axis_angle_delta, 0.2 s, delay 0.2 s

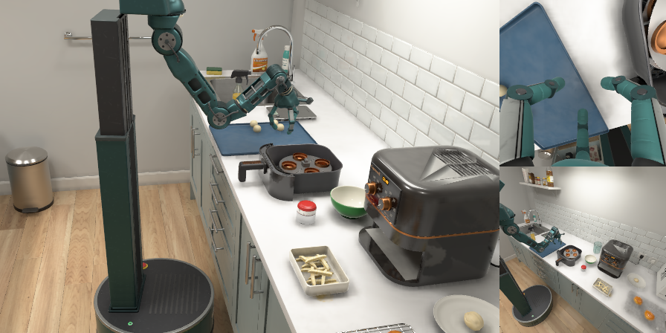R 536 78 123, 4 2 -100, -71 -70 -4, 63, tips 0 -40 152, 35 20 152, -34 20 152. Base. Camera 255 -1823 878, 7 90 -44, 100 -5 5

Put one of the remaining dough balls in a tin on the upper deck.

position: 0.5 10.6 -0.4; rotation: -0.13 0.26 0.96 2.8; gripper: 6.4; thumb: 0.0 0.0 0.0; index: 0.0 0.0 0.0; middle: -0.1 0.0 0.0
base: 0.0 0.0 0.0
